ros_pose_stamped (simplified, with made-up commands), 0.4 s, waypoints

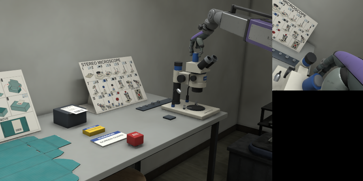R 656 -445 327, -2 0 -100, 90 -43 -1, 41, tips 15 20 122, 24 76 123, 6 75 123, -8 31 78, -18 32 70. Base. Camera 62 1126 530, 51 -83 -24, -85 -53 3
pose: {position: {x: 0.6562, y: -0.4453, z: 0.3274}, orientation: {x: -0.846, y: -0.533, z: 0.007, w: 0.003}}
gripper: {position: 0.0407}
thumb: {thumb_x: 0.0152, thumb_y: 0.0196, thumb_z: 0.1221}
index: {index_x: 0.0240, index_y: 0.0755, index_z: 0.1234}
middle: {middle_x: 0.0064, middle_y: 0.0749, middle_z: 0.1230}
ring: {ring_x: -0.0083, ring_y: 0.0314, ring_z: 0.0782}
little: {little_x: -0.0180, little_y: 0.0321, little_z: 0.0702}
base: {forward: 0.0000, left: 0.0000, turn_left: 0.000}

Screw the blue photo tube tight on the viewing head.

pose: {position: {x: 0.6566, y: -0.4472, z: 0.3272}, orientation: {x: -0.569, y: -0.822, z: 0.000, w: 0.003}}
gripper: {position: 0.0286}
thumb: {thumb_x: 0.0153, thumb_y: 0.0248, thumb_z: 0.1221}
index: {index_x: 0.0240, index_y: 0.0653, index_z: 0.1234}
middle: {middle_x: 0.0064, middle_y: 0.0697, middle_z: 0.1230}
ring: {ring_x: -0.0083, ring_y: 0.0312, ring_z: 0.0772}
little: {little_x: -0.0178, little_y: 0.0325, little_z: 0.0707}
base: {forward: 0.0000, left: -0.0004, turn_left: 0.000}
